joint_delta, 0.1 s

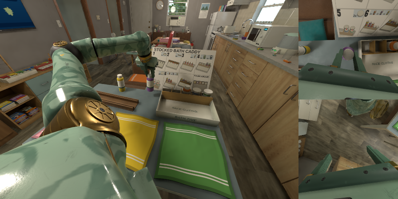R joints 141 62 -101 117 -109 129 -170, 400 -286 238, 0 0 -100, 0 100 0, 110. L joints 52 104 -36 102 114 -89 -116, 426 602 156, 33 21 -92, 54 -84 1, 31. Torso joints 257. Base. Head 62 38. Camera 141 77 434, 37 70 -61, 88 -47 0

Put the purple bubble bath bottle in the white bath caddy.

L492473571485521433497489 B500500500 E500500
